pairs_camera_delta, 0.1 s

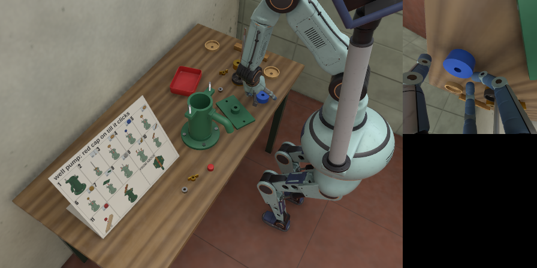R 247 -191 1564, 27 18 95, -85 -41 32, 58, tips 0 -84 145, 10 6 146, -13 8 147. Base. Camera 1897, 0 -60 -80

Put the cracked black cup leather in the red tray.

position x=-14 y=-23 z=-20 grip=+3 thumb thumb_x=+0 thumb_y=-6 thumb_z=-2 index index_x=+0 index_y=+0 index_z=+0 middle middle_x=+0 middle_y=+0 middle_z=+0
